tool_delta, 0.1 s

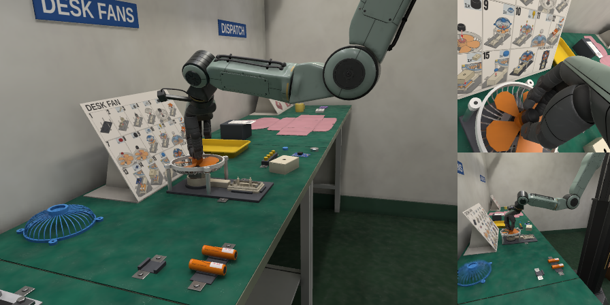R -106 248 985, 0 100 0, -15 0 99, 20, tips 18 36 149, 31 73 150, 8 77 150, -13 51 67. Base. Camera 1156, -1 25 97, 100 6 0

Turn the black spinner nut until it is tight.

R499500500500500494501t500500500i500501500m500501500r500499501 B500500500
